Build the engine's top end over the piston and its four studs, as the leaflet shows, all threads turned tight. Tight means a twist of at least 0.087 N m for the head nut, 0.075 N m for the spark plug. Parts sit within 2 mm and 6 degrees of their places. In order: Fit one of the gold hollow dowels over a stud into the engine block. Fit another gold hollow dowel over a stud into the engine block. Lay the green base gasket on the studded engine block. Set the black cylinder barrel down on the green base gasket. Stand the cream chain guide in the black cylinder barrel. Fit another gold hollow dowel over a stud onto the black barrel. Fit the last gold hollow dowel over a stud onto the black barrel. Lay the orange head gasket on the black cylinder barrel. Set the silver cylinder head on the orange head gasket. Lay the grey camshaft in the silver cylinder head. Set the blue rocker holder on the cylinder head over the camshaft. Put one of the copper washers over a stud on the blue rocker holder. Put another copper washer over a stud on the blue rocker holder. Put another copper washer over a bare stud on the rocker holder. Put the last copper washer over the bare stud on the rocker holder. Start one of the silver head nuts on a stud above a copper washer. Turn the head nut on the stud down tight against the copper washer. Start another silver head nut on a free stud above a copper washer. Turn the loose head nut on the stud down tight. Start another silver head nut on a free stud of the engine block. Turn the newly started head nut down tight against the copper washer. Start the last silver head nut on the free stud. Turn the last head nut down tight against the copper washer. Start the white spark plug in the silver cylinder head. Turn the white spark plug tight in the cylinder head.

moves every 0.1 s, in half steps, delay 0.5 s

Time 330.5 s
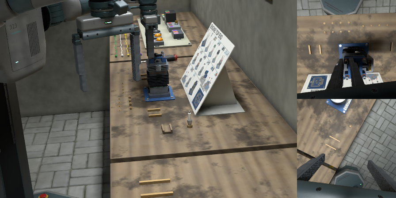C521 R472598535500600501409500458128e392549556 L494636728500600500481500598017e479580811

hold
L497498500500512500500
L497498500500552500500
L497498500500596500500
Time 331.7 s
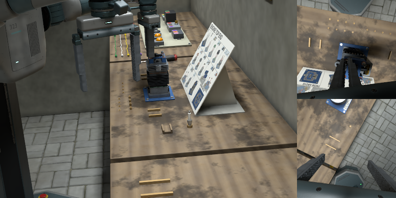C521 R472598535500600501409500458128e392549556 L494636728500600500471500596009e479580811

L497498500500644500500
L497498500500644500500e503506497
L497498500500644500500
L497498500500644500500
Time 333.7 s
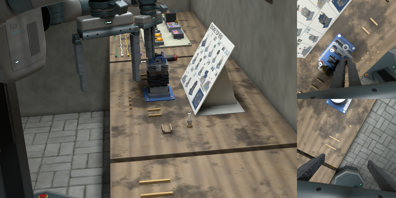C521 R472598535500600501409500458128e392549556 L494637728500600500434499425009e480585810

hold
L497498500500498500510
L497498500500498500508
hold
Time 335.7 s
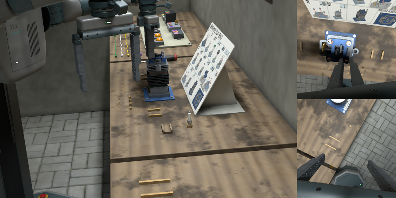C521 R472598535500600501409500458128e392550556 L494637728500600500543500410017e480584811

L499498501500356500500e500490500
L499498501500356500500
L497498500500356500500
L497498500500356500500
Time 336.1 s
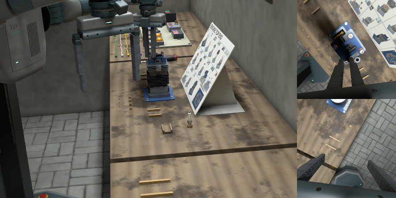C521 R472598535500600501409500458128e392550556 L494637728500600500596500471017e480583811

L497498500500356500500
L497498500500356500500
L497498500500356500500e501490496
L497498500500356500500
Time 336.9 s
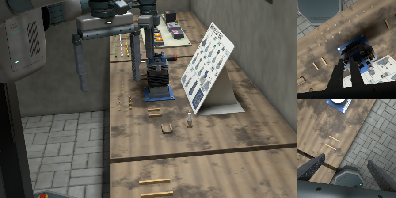C521 R472598535500600501409500458128e392549556 L494636728500600500520500598017e479581811

L497498500500454500483
hold
hold
hold
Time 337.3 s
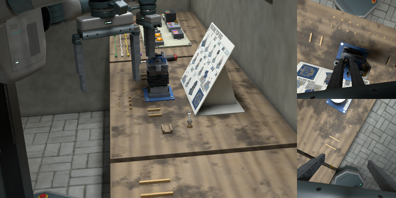C521 R472598535500600501409500458128e392550556 L494636728500600500441500581017e479580811

L497498500500514500500
L497498500500556500500e503498497
L497498500500600500500
L497498500501628499500
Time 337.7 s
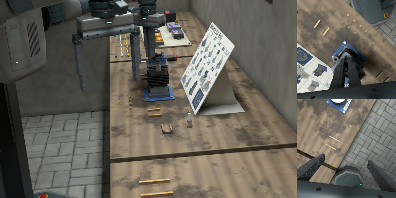C521 R472598535500600501409500458128e392550556 L494636728500600500420500560009e479580811

L497498500501640499500
L497498500500642500500e503502497
L497498500500644500500
L497498500500644500500
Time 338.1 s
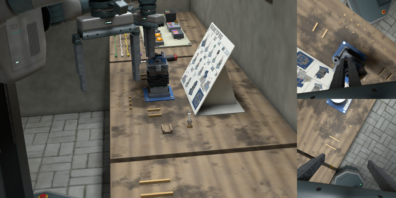C521 R472598535500600501409500458128e392550556 L494636728500600500431500573009e479580811

L497498500500644500500
L497498500500644500500
L497498500500644500500e503504497
L497498500500644500500
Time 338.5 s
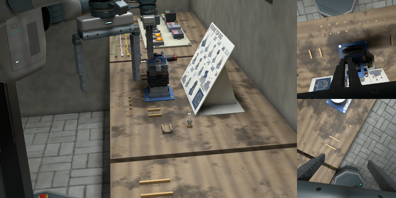C521 R472598535500600501409500458128e392549556 L494636728500600500504500600009e479581811

L497498500500644500500
L497498500500644500500
L497498500500644500500
L497498500500644500500e503504497
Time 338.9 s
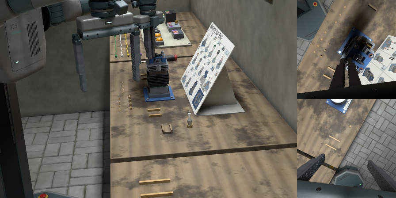C521 R472598535500600501409500458128e392549556 L494636728500600500576500565009e480582811

L497500500500644500500
L497500500500644500500
L497500500500644500500
L497500500500644500500e503504497
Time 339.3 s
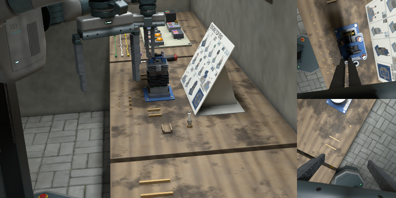C521 R472598535500600501409500458128e392549556 L494636728500600500599500487009e480583811

L497500500500644500500
L497500500500644500500
L497500500500644500500
L497500500500644500500
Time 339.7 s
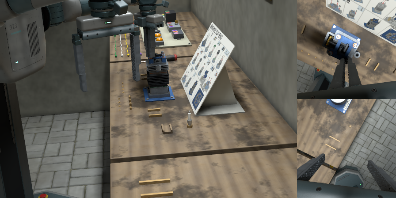C521 R472598535500600501409500458128e392550556 L494636728500600500558500418009e480584811

L497500500500644500500e503506497
L497500500500636500500
L497500500500598500500
L497500500500554500500
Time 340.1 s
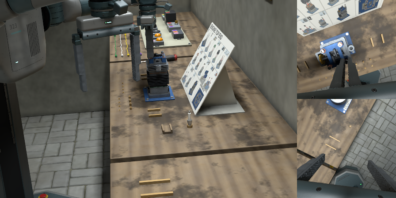C521 R472598535500600501409500458128e392550556 L494636728500600500478500402009e480584810

hold
hold
hold
hold
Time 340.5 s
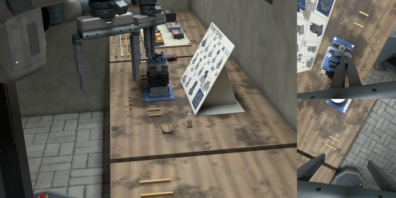C521 R472598535500600501409500458128e392550556 L494637728500600500415500448009e480586810

L497500500500498500510
L497500500500498500508
L499498501
hold
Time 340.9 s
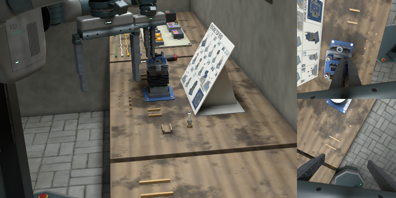C521 R472598535500600501409500458128e392550556 L494637728500600500408500462009e480586810

L499496501500476500500
L497498500500432500500
L497498500500390500500e500492500
L497498500500366500500
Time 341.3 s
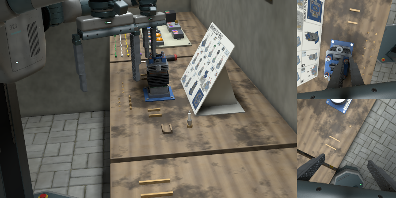C521 R472598535500600501409500458128e392550556 L494637728500600500408500461017e480586810

L497498500500358500500
L497498500500356500500
L497498500500356500500
L499498501500356500500e500494500
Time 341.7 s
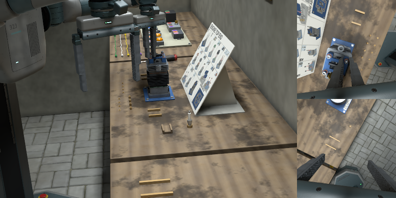C521 R472598535500600501409500458128e392550556 L494637728499600500418500443017e480586810

L500498500500356500500
L499496499500356500500
L497498500500356500500
L497498500500356500500e500490500
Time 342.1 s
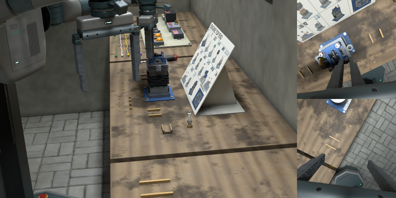C521 R472598535500600501409500458128e392550556 L494637728500600500475500403017e480585810

L499498501500356500500
L499496501500356500500
L497498500500356500500
L497498500500356500500
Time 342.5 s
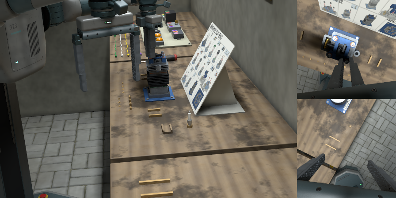C521 R472598535500600501409500458128e392550556 L494637728500600500563500422017e480584811

L497498500501356499500e501490499
L497498500501356499500
L497498500500356500500
L497498500500356500500
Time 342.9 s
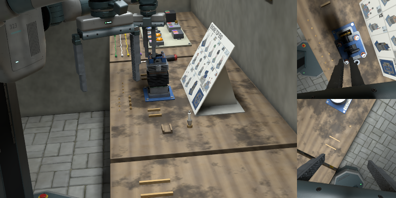C521 R472598535500600501409500458128e392549556 L494636728500600500600500494017e480583811

L499498501500356500500
L499498501500356500500e501490496
L499498499500356500500
L497496500500356500500
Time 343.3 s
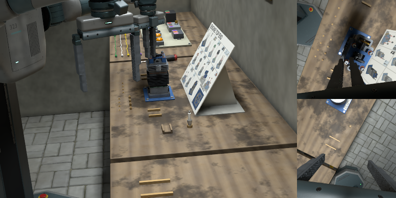C521 R472598535500600501409500458128e392550556 L494636728500600500572500570017e479581811

L497498500500356500500
L497498500500374500500
L497498500500416500500
L497498500500458500483
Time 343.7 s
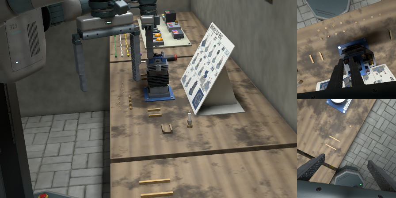C521 R472598535500600501409500458128e392550556 L494637728500600500497500600017e479581811

hold
hold
hold
L499498501501520499500
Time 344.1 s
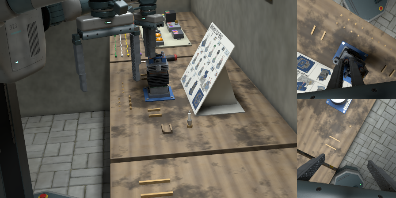C521 R472598535500600501409500458128e392550556 L494636728500600500427500569017e479580811

L499498501501562499500e503498497
L499498501500606500500
L499498501500634500500
L499498501500644500500
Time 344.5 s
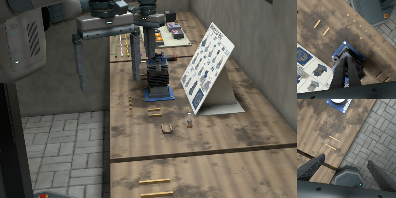C521 R472598535500600501409500458128e392550556 L494636728500600500420500560009e479580811

L499498501500648500500e503502497
L499498501500648500500
L499498501500648500500
L499498501499648499500
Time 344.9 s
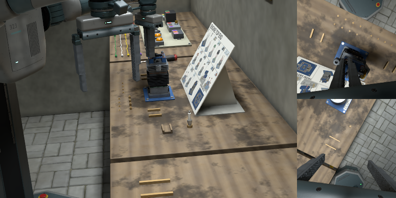C521 R472598535500600501409500458128e392550556 L494636728500600500440500580009e479580811

L497498500499648499500
L497498500499650499500e501506499
L497498500500650500500
L497498500500650500500
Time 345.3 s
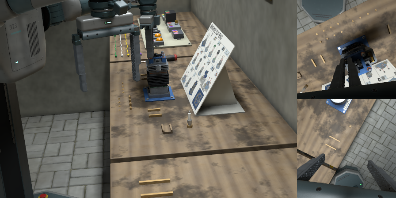C521 R472598535500600501409500458128e392550556 L494636728500600500519500598009e479581811

L497498500500648500500
L497498500500648500500e504508496
L497498500500648500500
L497498500500648500500
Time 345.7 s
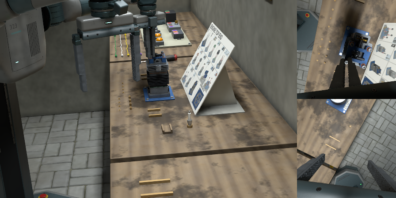C521 R472598535500600501409500458128e392550556 L494636728500600500587500550009e479582811

L497498500500648500500e503502497
L497498500500632500500
L497498500500588500500
hold
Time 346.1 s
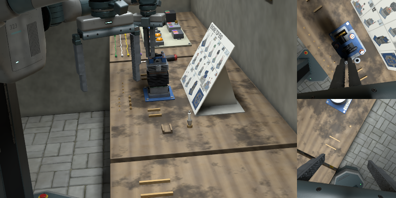C521 R472598535500600501409500458128e392550556 L494636728500600500590500457009e480583811

hold
hold
hold
L497498500500502500510
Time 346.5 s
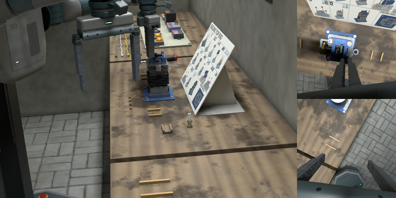C521 R472598535500600501409500458128e392550556 L494636728500600500532500405009e480584811

L497498500500502500508
hold
L500480497500496500500
L502458491500488500500
L516452458499466499500
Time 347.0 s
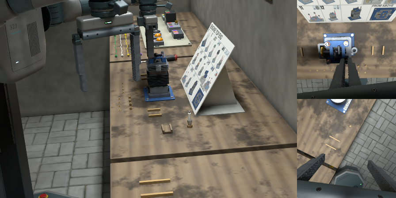C521 R472598535500600501409500458128e392550556 L494636728500600500521500402009e480584810

L533464419500444500500
L550486383500424500500
L557502366500414500500
L559516361501410499500e557490363
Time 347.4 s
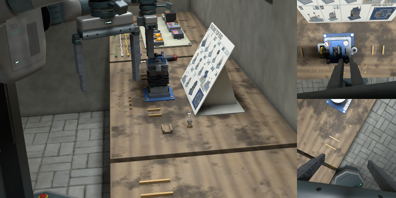C521 R472598535500600501409500458128e392550556 L494636728499600500520500402017e480584810

L559526361500410497500
L559532364500410497500
L557538366499410499505
L559544367499410499500
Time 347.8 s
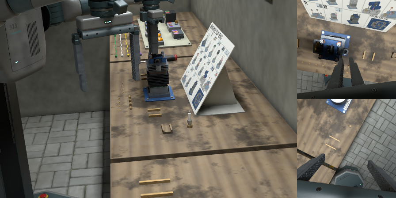C521 R472597535500600501409500458128e392550556 L499630717499600500546500411017e486581799

L559550367499408499500
L558558368500408497500
L555564374500410497500
L550568386498414496500
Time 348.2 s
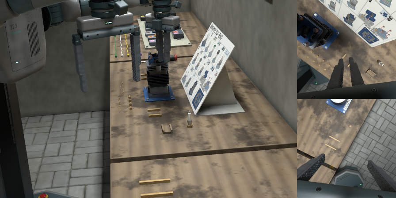C521 R472598534500600501409500458128e391549556 L509634694499600501584501445017e495580776

L544572402498422496500
L533570428498434496500
L523564451500448497500
L514550472500464497500
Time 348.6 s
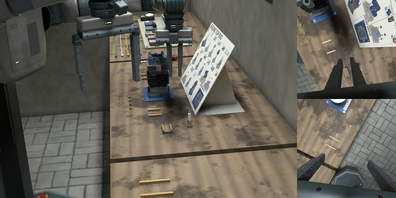C521 R472598534500600501409500458128e391549556 L518642671498600501600502495022e498583753

L508534488499476499500
L503520497
L500508503499494499500
hold
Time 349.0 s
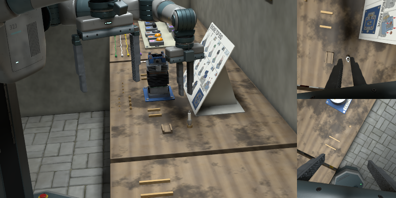C521 R472598534500600501409501458128e391549556 L525653653499600501592501540022e497588733

hold
hold
L499498501
hold
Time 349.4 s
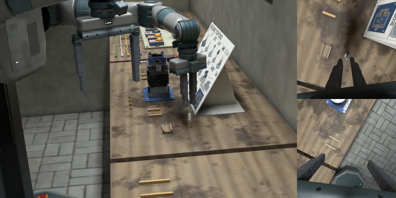C521 R472598534500600501409501458128e391549556 L527660649499600501583500556022e496592729

L499504501
L499520504499502499500
L499536504
L499546504
L499544504
L499538501
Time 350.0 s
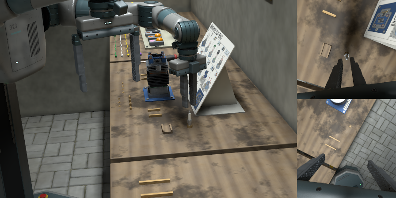C521 R472598534500600501409501458128e391549556 L528661649500600500583500556022e496592729

L497528503
L497520503
L499510501
hold
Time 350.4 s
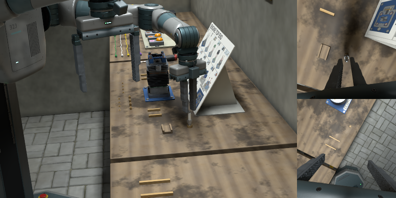C521 R472598534500600501409501458128e391549556 L528667650500600500583500556022e496595729

L499500501
hold
L499498504500500500478
hold
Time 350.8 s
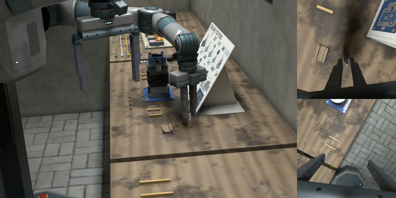C521 R472598534500600501409501458128e391549556 L528672650500600500583500556022e496598729

hold
hold
hold
hold
hold
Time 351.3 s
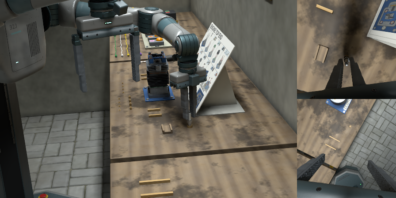C521 R472598534500600501409501458128e391549556 L528672650500600500583500556010e495599729

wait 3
L499470504500492500500
L496440510500478500500
L489402530500448500500
L477382555500418500500
L467378586500394500500
L457388610499382501500e508444613
L451404631500378503500e502450629
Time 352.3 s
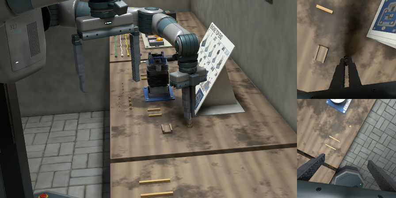C521 R472598534500600501409501458128e391549556 L528672650500600500583500556010e496598729

L444418641500376503500
L442430647500376503500
L441440651500376503500
L441448654500376503500
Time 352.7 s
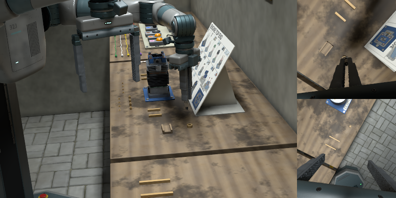C521 R472598534500600501409501458128e391549556 L526657655501600500561499579010e497589738

L439458656502376504500
L442466647502384504500
L445476634500396503500
L456486611501414501500
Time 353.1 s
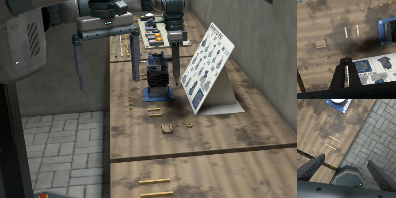C521 R472598534500600501409501458128e392550556 L517640679501600500487501599010e497582762

L464494587501432501500e461494578
L474502558501452501500e474498549
L485506535500470503500
L491506516
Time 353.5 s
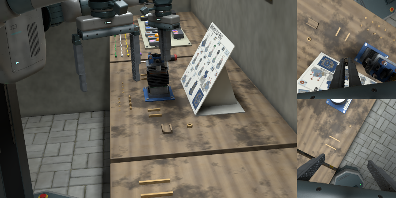C521 R472598535500600501409501458128e392550556 L508632704501600500426501567010e491579787

L496504507501494501500
L497500503
hold
hold
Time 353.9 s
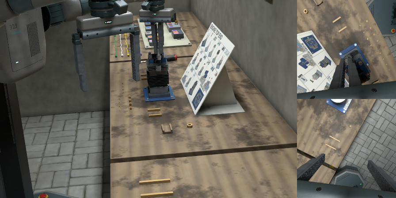C521 R472597535500600501409500458128e392549556 L502631720501600500404501530010e484578802

hold
hold
hold
L497498497
